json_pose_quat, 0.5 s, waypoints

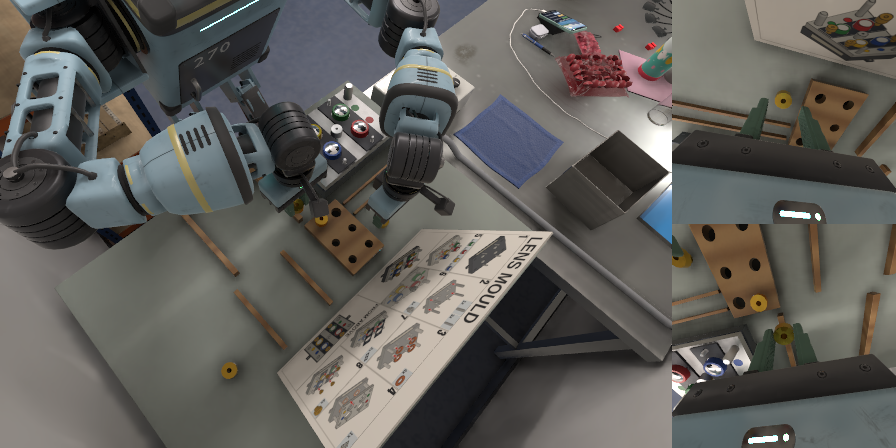R 479 -143 103, 1 0 -100, 0 -100 0, 26. L 606 -9 62, 0 1 -100, 1 -100 -1, 44. Base. Camera 719 -326 712, -24 32 -92, 70 71 6
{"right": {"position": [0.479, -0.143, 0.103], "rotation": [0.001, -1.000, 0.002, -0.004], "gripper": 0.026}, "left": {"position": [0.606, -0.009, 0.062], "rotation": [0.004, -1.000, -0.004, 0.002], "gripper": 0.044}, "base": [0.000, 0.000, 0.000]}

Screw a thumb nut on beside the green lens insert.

{"right": {"position": [0.480, -0.143, 0.103], "rotation": [0.001, -1.000, 0.002, -0.005], "gripper": 0.017}, "left": {"position": [0.604, -0.009, 0.026], "rotation": [0.002, -1.000, -0.001, 0.000]}}
